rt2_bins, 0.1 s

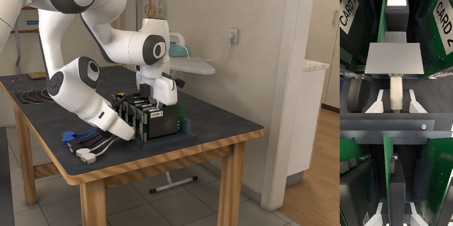R 626 36 113, 4 3 -100, 14 -99 -2, 16. L 515 22 47, 74 12 -66, 14 -99 -2, 14. Camera 187 -991 475, 41 85 -32, 91 -42 3

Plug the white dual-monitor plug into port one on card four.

0 128 128 128 128 128 128 254 125 127 128 128 128 128 254
